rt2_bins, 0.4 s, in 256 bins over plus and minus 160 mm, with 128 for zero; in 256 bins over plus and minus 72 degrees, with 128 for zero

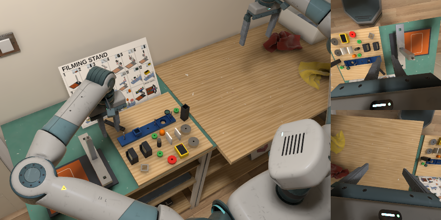R 683 -399 348, 0 0 -100, 0 100 0, 128. L 575 306 226, 0 0 -100, -9 100 0, 40. Camera -92 431 1123, 57 -30 -76, -44 -90 2

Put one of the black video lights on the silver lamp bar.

0 128 128 128 128 128 128 0 116 97 64 128 128 128 176
